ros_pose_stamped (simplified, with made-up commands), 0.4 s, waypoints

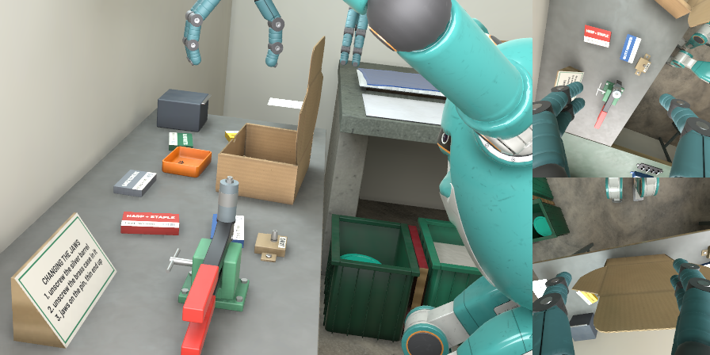R 364 -76 280, 0 0 -100, 0 100 0, 126, tips 0 -75 146, 12 74 147, -12 74 147. L 504 335 317, 0 0 -100, -86 -51 0, 99, tips 0 60 146, 12 -56 147, -12 -56 147. Base. Camera 261 1222 480, 18 -92 -35, -97 -23 10
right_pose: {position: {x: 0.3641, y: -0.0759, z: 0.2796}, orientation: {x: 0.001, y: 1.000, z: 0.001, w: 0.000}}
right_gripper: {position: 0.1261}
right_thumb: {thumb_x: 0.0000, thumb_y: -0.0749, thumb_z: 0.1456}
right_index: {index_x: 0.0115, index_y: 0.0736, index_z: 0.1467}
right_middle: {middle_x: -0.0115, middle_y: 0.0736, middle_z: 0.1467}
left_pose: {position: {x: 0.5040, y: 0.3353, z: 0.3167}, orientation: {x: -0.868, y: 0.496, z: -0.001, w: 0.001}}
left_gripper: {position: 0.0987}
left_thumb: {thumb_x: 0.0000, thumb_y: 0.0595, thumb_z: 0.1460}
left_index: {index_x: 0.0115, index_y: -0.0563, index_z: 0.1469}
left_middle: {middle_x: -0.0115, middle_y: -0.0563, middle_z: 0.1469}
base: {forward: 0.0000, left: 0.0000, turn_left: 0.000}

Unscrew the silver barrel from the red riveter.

right_pose: {position: {x: 0.3643, y: -0.0758, z: 0.2793}, orientation: {x: 0.001, y: 1.000, z: 0.000, w: 0.000}}
left_pose: {position: {x: 0.4960, y: 0.3564, z: 0.2889}, orientation: {x: -0.573, y: 0.820, z: -0.002, w: 0.001}}
left_gripper: {position: 0.0736}
left_thumb: {thumb_x: 0.0000, thumb_y: 0.0490, thumb_z: 0.1460}
left_index: {index_x: 0.0115, index_y: -0.0391, index_z: 0.1469}
left_middle: {middle_x: -0.0115, middle_y: -0.0391, middle_z: 0.1469}
base: {forward: -0.0003, left: 0.0003, turn_left: 0.000}
